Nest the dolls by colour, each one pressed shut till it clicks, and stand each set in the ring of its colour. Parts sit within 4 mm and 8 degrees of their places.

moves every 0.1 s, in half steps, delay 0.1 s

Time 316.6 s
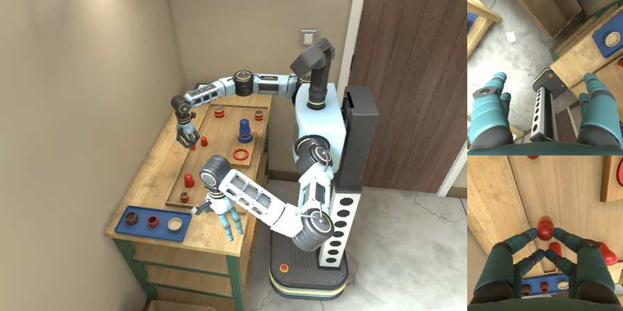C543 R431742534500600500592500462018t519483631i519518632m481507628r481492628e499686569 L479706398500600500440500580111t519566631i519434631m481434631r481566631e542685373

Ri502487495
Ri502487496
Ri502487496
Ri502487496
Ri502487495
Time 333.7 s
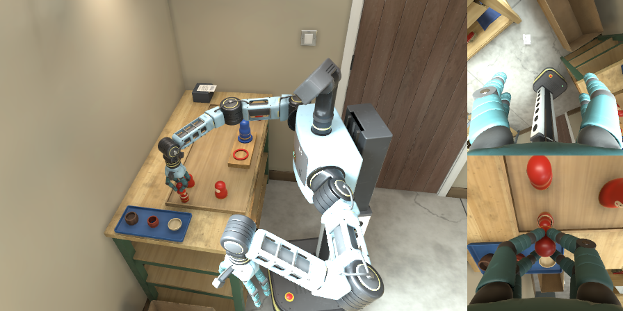C543 R424754478500600500597500478001t519493629i519510630m481513630r481489631e486692525 L494706348500600500427500569111t519566631i519434631m481434631r481566631e561685334

R507518522496500508500
R506524513496500505500
R505528507
R502532503
R502534503
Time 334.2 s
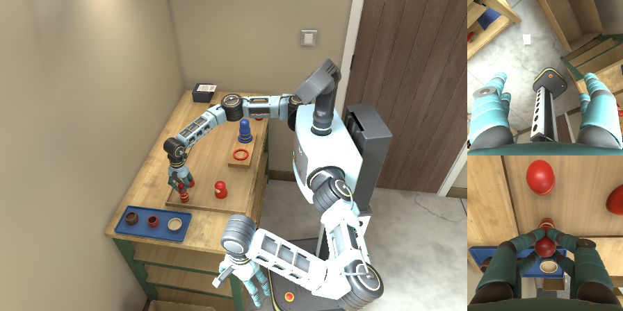C543 R425759482495600497597505478001t519493629i519510630m481513630r481489631e487692532 L494706348500600500427500569111t519566631i519434631m481434631r481566631e561686334

R501528502
R502522503
R504518502
R504518502
hold
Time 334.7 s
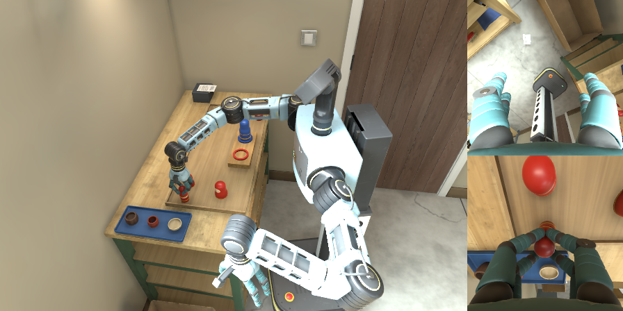C543 R425764482495600497597505478000t519492629i519509629m481511629r481488631e487695531 L494706348500600500427500569111t519566631i519434631m481434631r481566631e561686334

R503516501
hold
hold
hold
R501498502
R501488502
